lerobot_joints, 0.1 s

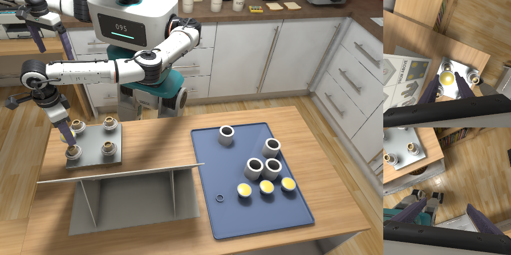R joints 112 69 -73 137 -56 109 -106, 259 -260 232, 0 0 -100, 0 -100 0, 128. L joints 96 0 -83 50 91 -100 21, 561 7 156, -1 0 -100, -49 -87 0, 48. Torso joints 368. Base. Camera 928 561 837, -63 -20 -75, -35 93 5
{"right_j1.pos": 111.8, "right_j2.pos": 69.4, "right_j3.pos": -73.3, "right_j4.pos": 136.6, "right_j5.pos": -56.4, "right_j6.pos": 108.5, "right_j7.pos": -106.0, "right_grip.pos": 100, "left_j1.pos": 95.9, "left_j2.pos": 0.0, "left_j3.pos": -83.1, "left_j4.pos": 49.5, "left_j5.pos": 90.6, "left_j6.pos": -99.7, "left_j7.pos": 20.9, "left_grip.pos": 38, "t1.pos": 368.4, "forward.pos": 0.0, "left.pos": 0.0, "turn_left.pos": 0.0}

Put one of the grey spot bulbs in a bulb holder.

{"right_j1.pos": 111.8, "right_j2.pos": 69.5, "right_j3.pos": -73.3, "right_j4.pos": 136.6, "right_j5.pos": -56.4, "right_j6.pos": 108.5, "right_j7.pos": -106.1, "right_grip.pos": 100, "left_j1.pos": 95.2, "left_j2.pos": -1.2, "left_j3.pos": -83.3, "left_j4.pos": 48.3, "left_j5.pos": 89.8, "left_j6.pos": -98.5, "left_j7.pos": 20.5, "left_grip.pos": 30, "t1.pos": 368.4, "forward.pos": 0.0, "left.pos": 0.0, "turn_left.pos": 0.0}
